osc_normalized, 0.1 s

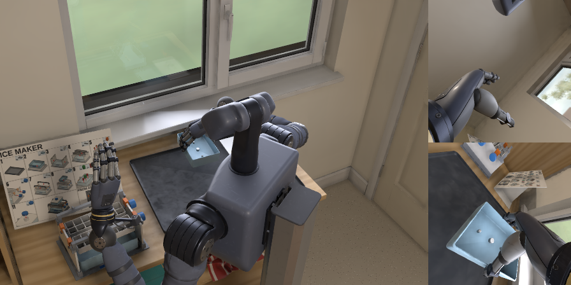R 497 -467 140, 22 -13 -97, 53 85 1, 96, tips 16 -23 117, 21 110 122, 4 108 125, -13 107 121, -28 102 104. L 393 168 589, 73 -49 47, 56 4 -83, 96, tips 15 12 123, 21 -106 124, 4 -106 125, -13 -107 122, -28 -104 102. Base. Camera -402 930 1532, 39 -66 -64, -85 -53 3

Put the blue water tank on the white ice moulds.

[0.016, 0.122, 0.082, 0.002, -0.002, 0.007, -1.00, 0.000, 0.000, 0.000, 0.000, 0.000, 0.000, 0.000, 0.000, 0.000, 0.000, 0.000, 0.000, 0.000, 0.000, 0.000, 0.000, 0.000, 0.000, 0.000, 0.000, 0.000, -1.00, 0.000, 0.000, 0.000, 0.000, 0.000, 0.000, 0.000, 0.000, 0.000, 0.000, 0.000, 0.000, 0.000, 0.000, 0.000, 0.000, 0.000, 0.000]
